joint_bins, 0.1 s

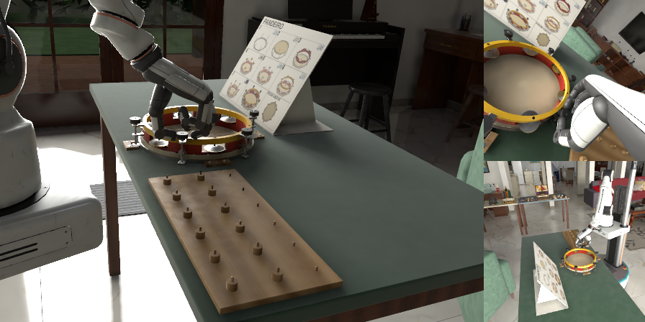R joints -32 11 136 -82 36 110, 500 161 55, 0 -1 -100, 92 -39 0, 14, tips 25 41 154, 25 92 157, 9 61 105, -14 57 93, -30 54 82. Torso joints 489. Base. Camera -70 -664 426, 62 69 -38, 76 -65 6

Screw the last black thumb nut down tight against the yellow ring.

135 125 131 114 112 129 26 128 128 128 128 128 128 128 128 128 128 128 128 128 128 128 128 128 128 128
